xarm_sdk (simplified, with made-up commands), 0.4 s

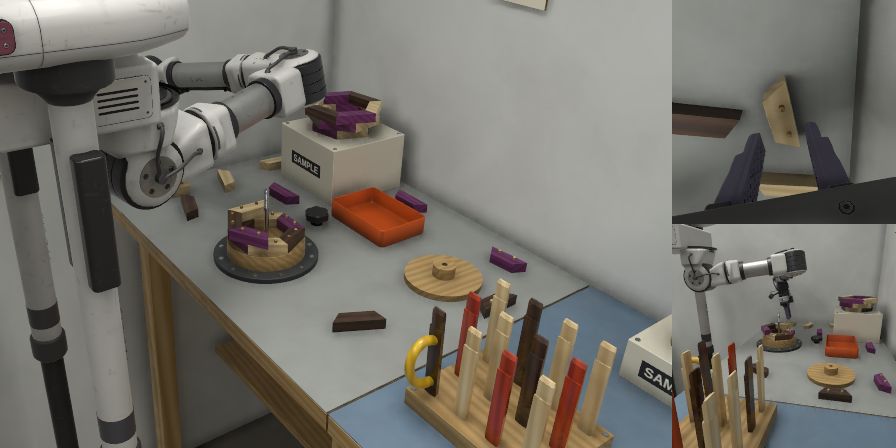R 493 427 918, 21 2 -98, -6 100 0, 37. Base. Camera -135 -939 1587, 55 69 -47, 80 -60 5
arm.set_servo_cartesian([492.5, 427.2, 917.5, 179.7, 11.9, -176.6])
arm.set_gripper_position(287)
base.move(0.0, 0.0, 0.0)

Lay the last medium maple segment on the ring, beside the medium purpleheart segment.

arm.set_servo_cartesian([494.0, 425.8, 877.4, 179.7, 11.9, -177.1])
